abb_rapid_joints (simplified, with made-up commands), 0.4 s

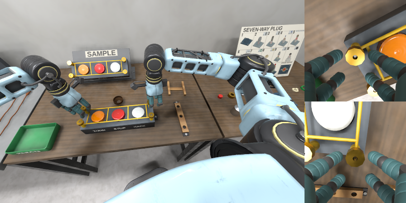R joints 78 51 -77 118 85 -96 78, 411 -167 96, 0 0 -100, 98 -21 0, 33, tips 19 -24 131, 19 25 131, -19 23 131, -19 -23 131. L joints 96 39 -98 96 -86 85 -79, 493 149 96, 0 0 -100, -72 -70 0, 34, tips 18 25 131, 19 -25 131, -19 -23 131, -19 23 131. Torso joints 683. Base. Camera 121 -30 524, 54 -24 -80, -41 -91 0
T_ROB_R: MoveAbsJ [77.9,51.3,-77.2,118.4,85.0,-96.2,78.0], v10, fine, tool0;
T_ROB_R: g_MoveTo 33.2;
T_ROB_R: Set_thumb [18.8,-24.3,131.2];
T_ROB_R: Set_index [18.6,25.1,131.1];
T_ROB_R: Set_middle [-18.6,23.0,130.9];
T_ROB_R: Set_ring [-18.6,-22.9,130.5];
T_ROB_L: MoveAbsJ [95.8,39.0,-97.8,96.2,-86.2,85.4,-78.9], v10, fine, tool0;
T_ROB_L: g_MoveTo 33.7;
T_ROB_L: Set_thumb [18.5,25.1,131.3];
T_ROB_L: Set_index [18.6,-24.8,131.4];
T_ROB_L: Set_middle [-18.6,-23.1,130.5];
T_ROB_L: Set_ring [-18.6,22.9,130.6];
Set_torso [682.8];
Set_base [0.0,0.0,0.0];

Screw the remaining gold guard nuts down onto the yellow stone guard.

T_ROB_R: MoveAbsJ [80.0,48.2,-79.6,113.5,85.1,-95.3,10.3], v50, fine, tool0;
T_ROB_R: g_MoveTo 33.0;
T_ROB_R: Set_thumb [18.8,-24.1,131.1];
T_ROB_R: Set_index [18.6,24.7,131.1];
T_ROB_R: Set_middle [-18.6,24.2,131.3];
T_ROB_R: Set_ring [-18.6,-24.5,131.2];
T_ROB_L: MoveAbsJ [96.7,36.2,-99.0,96.0,-85.1,84.5,-10.5], v50, fine, tool0;
T_ROB_L: g_MoveTo 33.0;
T_ROB_L: Set_thumb [18.5,25.0,131.3];
T_ROB_L: Set_index [18.6,-24.2,131.4];
T_ROB_L: Set_middle [-18.6,-23.7,130.5];
T_ROB_L: Set_ring [-18.6,23.6,130.7];
Set_torso [684.1];
Set_base [-0.1,-0.1,0.0];
